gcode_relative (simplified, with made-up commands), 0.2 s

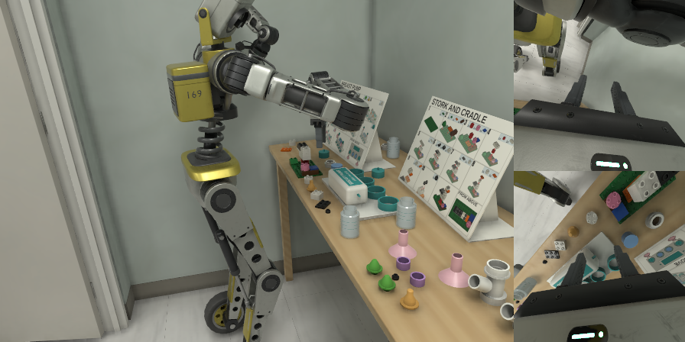R 346 -90 154, 0 0 -100, 63 78 0, 52. L 156 203 352, -49 38 -78, 9 92 39, 46. Base. Camera -249 -1230 552, 27 89 -36, 94 -33 -9

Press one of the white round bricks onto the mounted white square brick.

M100 (base) 0.0 0.0 0.1
